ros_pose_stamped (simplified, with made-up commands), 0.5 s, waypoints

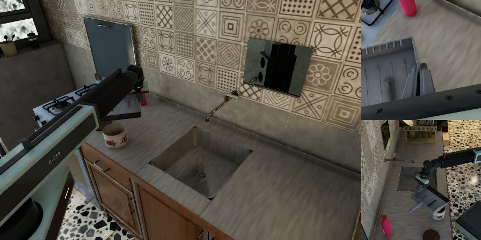R 364 838 1106, -1 50 -86, 100 3 0, 3. Camera 486 -444 1816, 7 82 -57, 99 -11 -4
pose: {position: {x: 0.3640, y: 0.8380, z: 1.1061}, orientation: {x: -0.670, y: -0.695, z: -0.183, w: 0.187}}
gripper: {position: 0.0028}

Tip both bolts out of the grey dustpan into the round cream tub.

pose: {position: {x: 0.2608, y: 0.8040, z: 1.1063}, orientation: {x: -0.574, y: -0.776, z: -0.174, w: 0.194}}
gripper: {position: 0.0000}
